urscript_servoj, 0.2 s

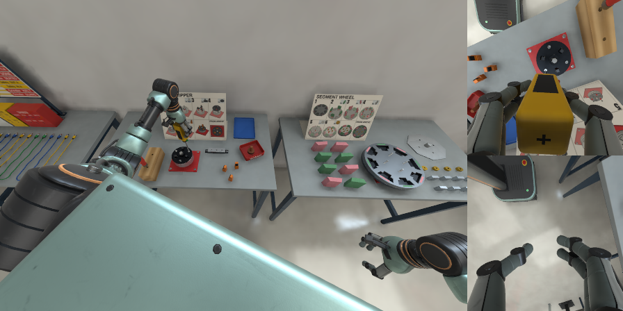R joints -22 61 130 54 -89 34, 317 -360 221, 0 1 -100, 100 0 0, 37, tips 0 -28 145, 12 26 147, -12 26 147. L joints 20 42 84 40 -107 -95, 487 495 244, -2 1 -100, 1 100 1, 36, tips 0 26 145, 12 -26 146, -12 -27 146. Torso joints 930. Base. Camera 117 31 830, 50 24 -83, 43 -90 0
servoj([-0.3861, 1.0641, 2.2642, 0.9465, -1.5617, 0.5950]) # right
rq_move(180) # right
set_thumb([0.000, -0.028, 0.145]) # right
set_index([0.012, 0.026, 0.147]) # right
set_middle([-0.012, 0.026, 0.147]) # right
servoj([0.3534, 0.7263, 1.4675, 0.6936, -1.8621, -1.6539]) # left
rq_move(183) # left
set_thumb([0.000, 0.026, 0.145]) # left
set_index([0.012, -0.026, 0.146]) # left
set_middle([-0.012, -0.027, 0.146]) # left
set_torso([0.930])
set_base([0.000, 0.000, 0.0000])

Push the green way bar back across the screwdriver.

servoj([-0.3883, 1.0687, 2.2647, 0.9489, -1.5577, 0.5972]) # right
rq_move(181) # right
set_thumb([0.000, -0.027, 0.145]) # right
set_index([0.012, 0.025, 0.147]) # right
servoj([0.3524, 0.7234, 1.4628, 0.6901, -1.8573, -1.6569]) # left
rq_move(213) # left
set_thumb([0.000, 0.000, 0.134]) # left
set_index([0.012, -0.006, 0.139]) # left
set_middle([-0.012, -0.008, 0.141]) # left
set_base([0.000, 0.000, -0.0002])
